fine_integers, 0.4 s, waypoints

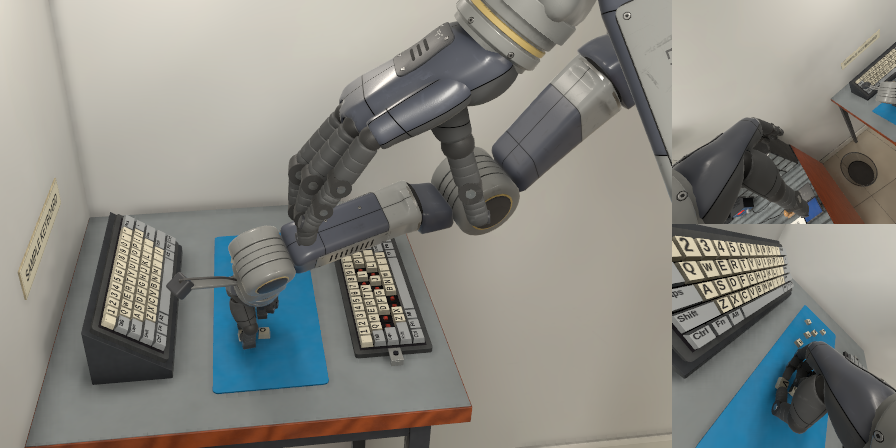R 623 -152 10, 0 0 -100, 25 -97 0, 4, tips 18 32 107, 18 59 108, 7 44 69, -10 41 61, -21 39 55. L 454 275 474, 0 0 -100, -100 0 0, 96, tips 15 12 123, 21 -106 124, 4 -106 125, -12 -107 122, -28 -104 102. Base. Camera 498 743 750, -1 -85 -52, -100 1 0
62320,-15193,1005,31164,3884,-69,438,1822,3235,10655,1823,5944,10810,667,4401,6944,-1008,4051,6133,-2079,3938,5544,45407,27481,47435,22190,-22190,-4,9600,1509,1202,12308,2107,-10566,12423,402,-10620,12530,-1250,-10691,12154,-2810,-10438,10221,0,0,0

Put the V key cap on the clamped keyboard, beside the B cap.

60008,-16213,2965,30195,8714,-10,0,1864,3781,10391,1920,5349,10539,667,4401,6510,-1007,4105,5810,-2081,4010,5241,45386,27469,47444,22191,-22191,-16,9600,1509,1202,12308,2107,-10566,12423,401,-10620,12530,-1250,-10691,12154,-2810,-10438,10221,-4,1,2
